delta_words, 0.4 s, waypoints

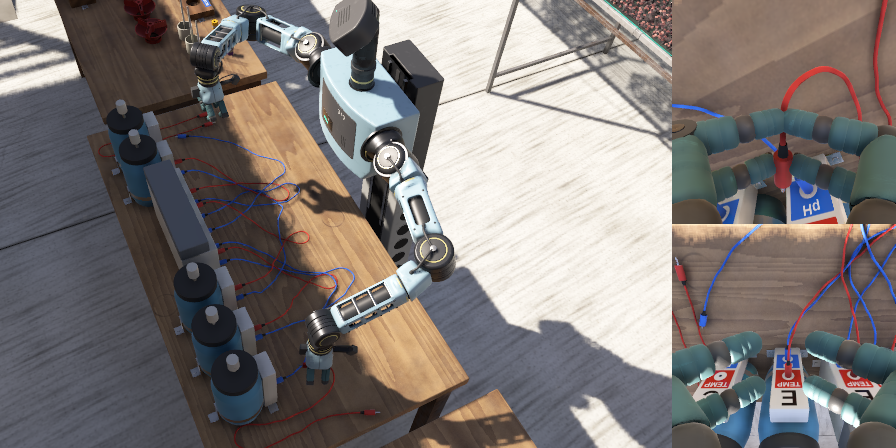R -301 1384 1427, 0 100 0, 45 0 -89, 26, tips 19 -21 109, 19 21 109, -19 21 109, -19 -21 109. L 27 1551 696, -3 100 0, -1 0 -100, 0, tips 19 5 107, 19 -5 107, -19 -12 107, -19 11 107. Base. Camera 1626, 4 80 60, 100 -5 0

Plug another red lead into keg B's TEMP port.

R right 0 open 1t500500500i500501500m500500500r500500500 L left 36 up 10 away 7 ccw 27t500488489i500518483m500519483r500482483 B500500500
